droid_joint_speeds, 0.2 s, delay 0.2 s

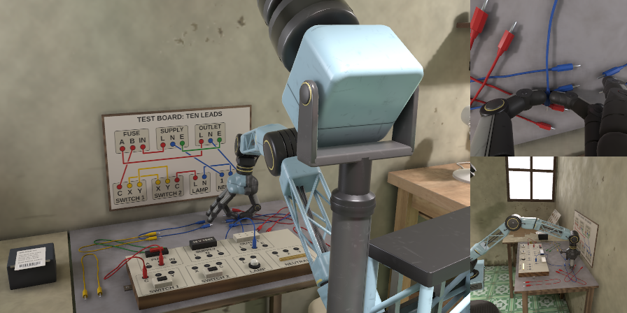R joints 11 44 -11 64 15 72 -88, 870 -202 834, 5 11 -99, 41 90 12, 5, tips 0 -16 158, 30 106 171, 0 12 160, -30 105 171. Torso joints 240. Camera -469 645 1519, 82 -51 -27, -53 -85 0

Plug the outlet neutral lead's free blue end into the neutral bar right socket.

[0.00, -0.08, -0.03, -0.15, -0.01, 0.24, 0.21, 1.00, 0.000, 0.006, -0.002, 0.000, -0.021, 0.007, 0.000, -0.010, -0.006, 0.000, -0.024, 0.014, 0.000]
